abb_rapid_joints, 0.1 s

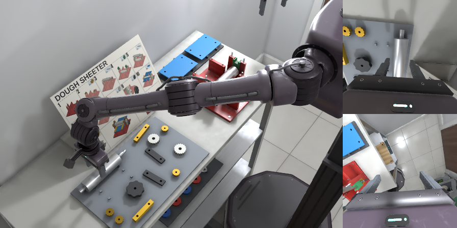R joints 129 66 -136 105 -76 12 -36, 446 -375 217, 0 0 -100, -33 -94 1, 110. L joints 81 44 -131 23 -60 39 -8, 520 608 76, 0 0 -100, 100 0 0, 56. Torso joints 838. Base. Camera -117 969 1206, 41 -48 -77, -77 -64 0
T_ROB_R: MoveAbsJ [128.5,65.5,-136.1,105.0,-76.5,11.7,-36.1], vmax, fine, tool0;
T_ROB_R: g_MoveTo 110.0;
T_ROB_L: MoveAbsJ [81.5,44.4,-130.9,23.3,-60.2,38.9,-8.2], vmax, fine, tool0;
T_ROB_L: g_MoveTo 55.6;
Set_torso [838.4];
Set_base [0.0,0.0,0.0];

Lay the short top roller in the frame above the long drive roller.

T_ROB_L: MoveAbsJ [80.4,43.8,-131.0,22.4,-59.3,39.5,-7.6], vmax, fine, tool0;
Set_base [0.2,0.2,0.0];
